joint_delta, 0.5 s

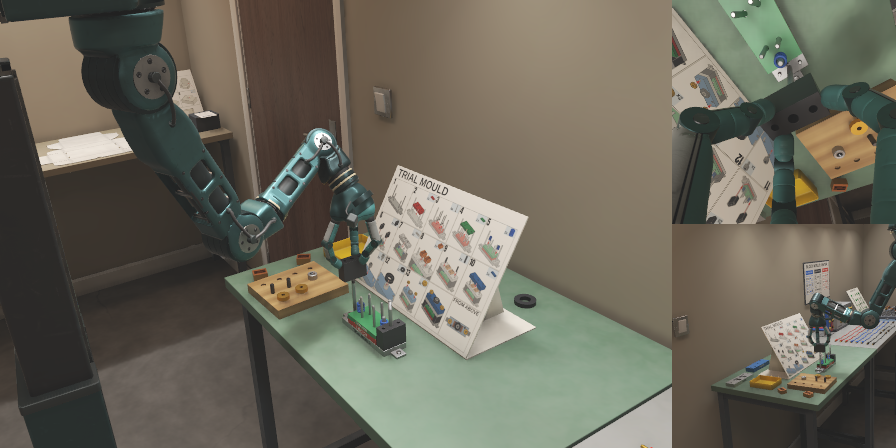R joints -23 19 99 -42 -106 -115, 478 94 157, 0 -1 -100, -53 85 -1, 38, tips 0 -18 151, 36 21 151, -19 11 151. Torso joints 831. Base. Camera -69 -964 746, 40 83 -39, 89 -46 -7

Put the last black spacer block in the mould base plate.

R500493486504516515485t498520489i489490497m520477484
